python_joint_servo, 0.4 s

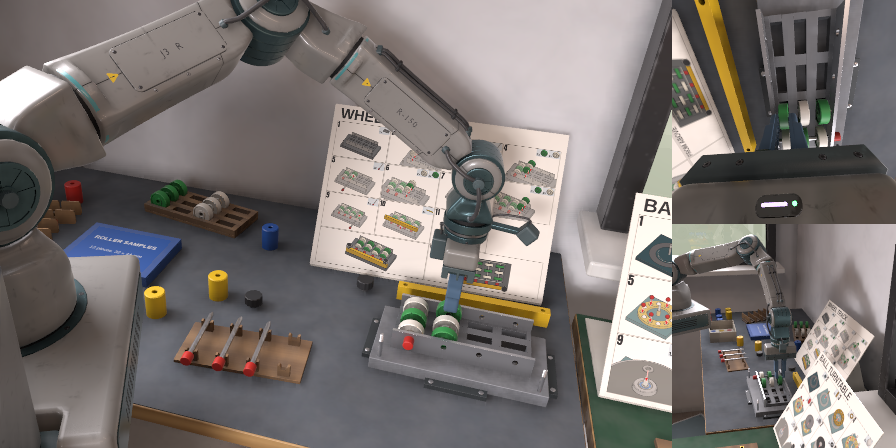R joints 48 70 -47 80 57 55 5, 208 -585 72, 0 0 -100, -91 42 0, 13. Torso joints 600. Base. Camera -526 -219 648, 85 -20 -50, -19 -98 7
arm.servo_j([0.846, 1.217, -0.825, 1.402, 0.997, 0.963, 0.085])
arm.gripper.move(0.013)
torso.move(0.600)
base.move(0.000, 0.000, 0.000)

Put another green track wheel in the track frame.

arm.servo_j([0.850, 1.227, -0.817, 1.397, 1.001, 0.955, 0.084])
arm.gripper.move(0.028)
